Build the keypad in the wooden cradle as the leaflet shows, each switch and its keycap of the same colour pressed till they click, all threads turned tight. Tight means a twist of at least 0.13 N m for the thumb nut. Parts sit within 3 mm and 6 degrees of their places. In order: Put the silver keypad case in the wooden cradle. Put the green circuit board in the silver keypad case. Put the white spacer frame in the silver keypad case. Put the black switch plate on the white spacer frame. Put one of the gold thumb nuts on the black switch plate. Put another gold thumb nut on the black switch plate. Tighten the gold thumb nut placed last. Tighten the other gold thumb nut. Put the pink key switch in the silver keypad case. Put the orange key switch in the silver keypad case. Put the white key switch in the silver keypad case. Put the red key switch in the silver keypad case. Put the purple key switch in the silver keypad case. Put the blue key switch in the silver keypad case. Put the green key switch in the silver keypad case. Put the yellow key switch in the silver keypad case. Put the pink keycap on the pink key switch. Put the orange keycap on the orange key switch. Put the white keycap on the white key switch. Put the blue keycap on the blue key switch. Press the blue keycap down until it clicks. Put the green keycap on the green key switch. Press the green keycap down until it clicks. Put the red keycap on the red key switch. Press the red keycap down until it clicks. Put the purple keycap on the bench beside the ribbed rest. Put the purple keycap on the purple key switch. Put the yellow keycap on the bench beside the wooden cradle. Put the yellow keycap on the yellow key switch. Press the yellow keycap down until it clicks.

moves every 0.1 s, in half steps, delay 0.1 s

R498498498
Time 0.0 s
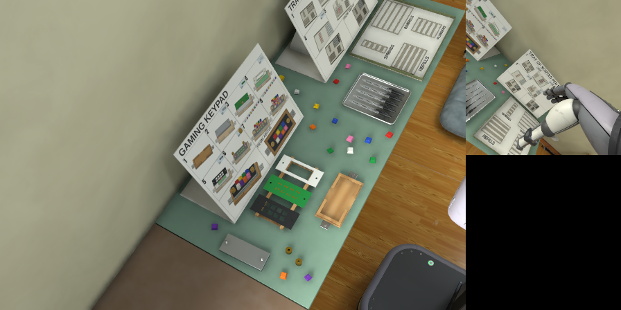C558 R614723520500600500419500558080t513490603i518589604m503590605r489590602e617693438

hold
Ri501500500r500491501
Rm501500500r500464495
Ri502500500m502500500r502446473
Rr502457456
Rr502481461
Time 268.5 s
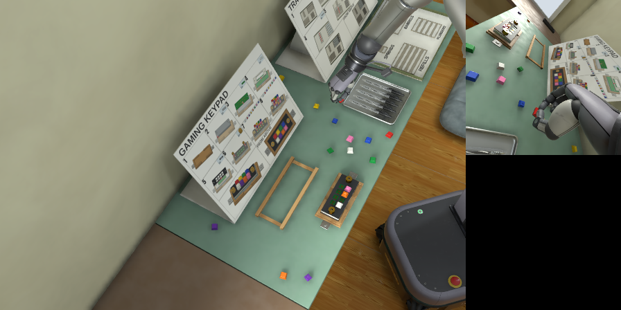C558 R551806482500600500415500447000t514531591i516544592m505537553r492535547e602698484

R497490366500520500500
R497490366500520500500
R495492365500520500500
R495492365498520500500
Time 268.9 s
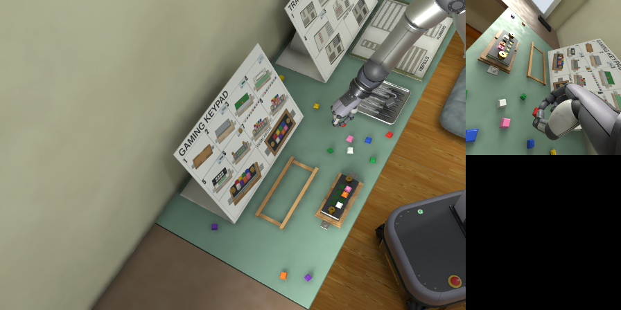C558 R550805458500600501409500458000t514531591i516544592m505538552r492536547e602694468

R495492365498520500500
R497492366498520500500
R497492374500518500500
R499494411500514502500
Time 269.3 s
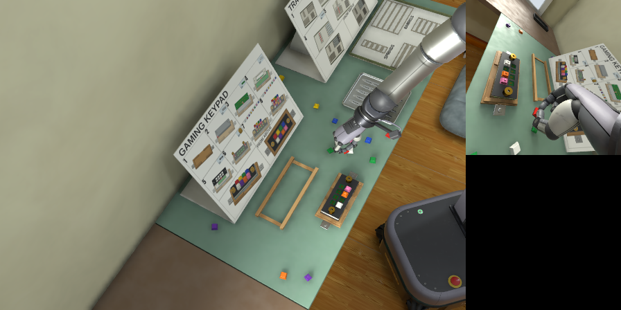C558 R549803432501600501404501471000t514531591i516544592m505538552r492536547e609696440

hold
R500498488
R500498500498500500500
hold
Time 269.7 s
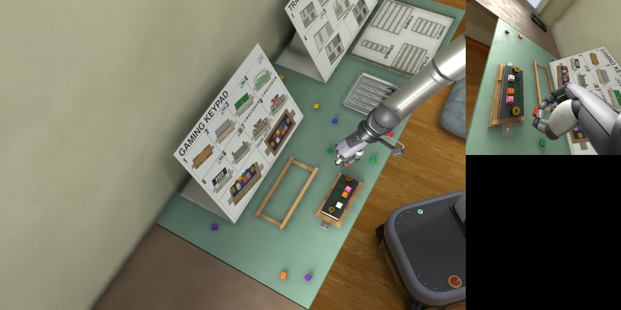C558 R549803426500600501403500474000t514531591i516544592m505538552r492536547e612697435

hold
hold
R500500498
R501500494500498500500e495500505
R501502484500496500500e493500505
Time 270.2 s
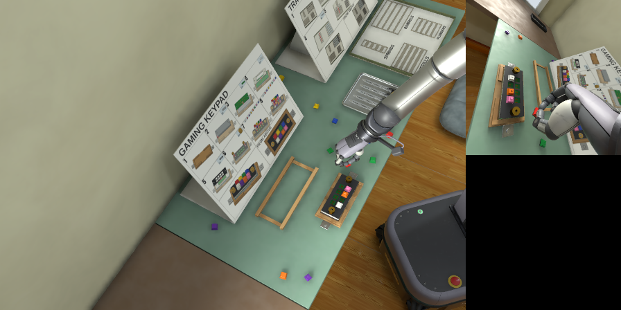C558 R549803426500600500403500474000t514531591i516544592m505538552r492536547e611697436

R503504472500492500500e493502507
R502506462500490500500e491504505
R502504454500490500500e489504506
R499502449500490500500e487504506
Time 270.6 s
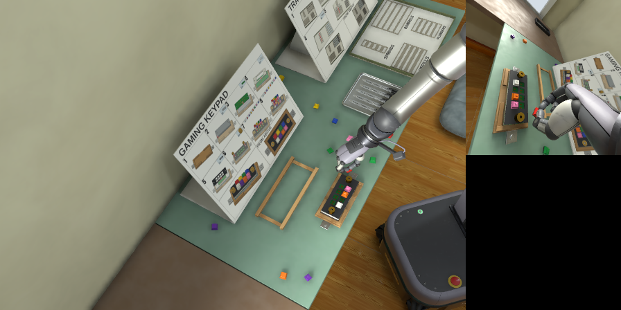C558 R549804420500600500405500469000t514531591i516544592m505538552r492536547e610698437

R497500447500490500500e485504504
R496498451e487506504
R494496454e489504502
R492496462e492506501
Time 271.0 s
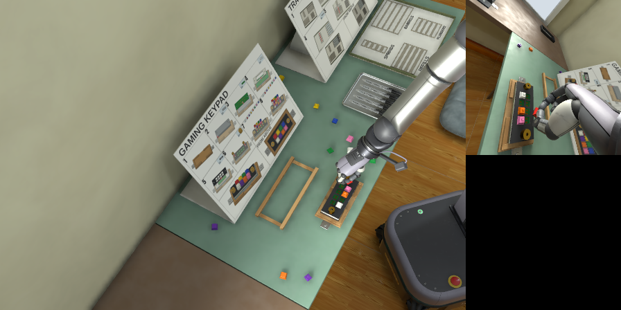C558 R548804412500600500406500465000t514531591i516544592m505538552r492536547e608698437

R491494470e492504501
R492494478500504502500e491504503
R490494486500506502500e491502507
R491496492500508500500e488502512
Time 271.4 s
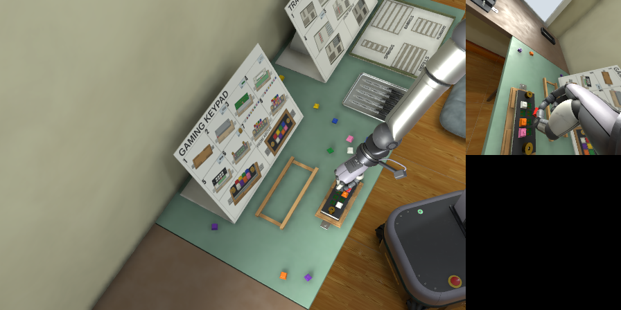C558 R547803407500600500406500466000t514531591i516544592m505538552r492536547e607699437

R494498497500508500500e477502528
R498500502500510500500e458502556
R501502506500510500500e441508583
R502504511500508500500e434518598
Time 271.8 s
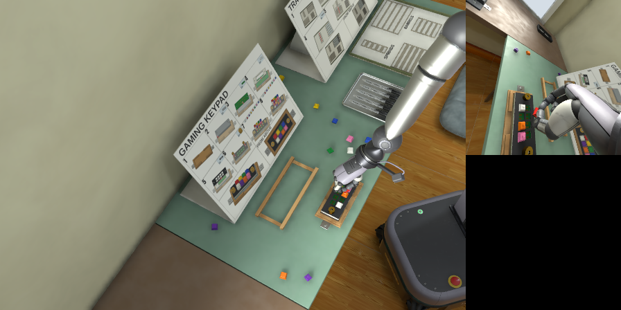C558 R546803407500600500404500471000t514531591i516544592m505538552r492536547e603699442

R504506513500506500500e436528599
R506504513500504500500e444534592
R510504514500504500500e452536581
R510504512500504500500e462536569
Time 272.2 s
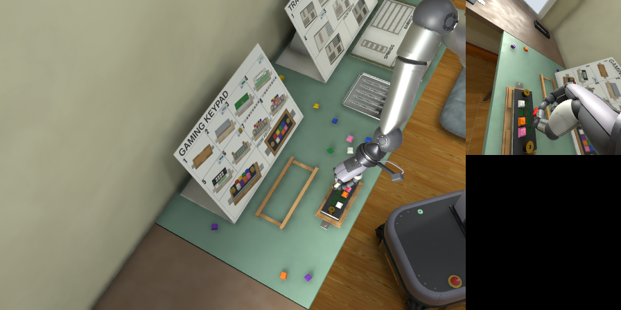C558 R546804409500600500403500475000t514531591i516544592m505538552r492536547e592703459

R512504512e470532556
R510504510e479526541
R509502506e487518526
Re494510513
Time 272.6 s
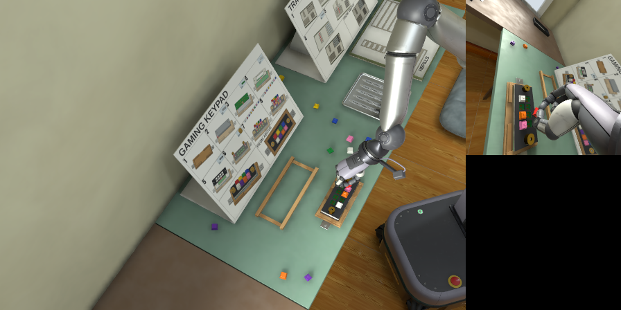C558 R548805411500600500403500476000t514531591i516544592m505538552r492536547e586709470

hold
hold
hold
B500501498
B501507492
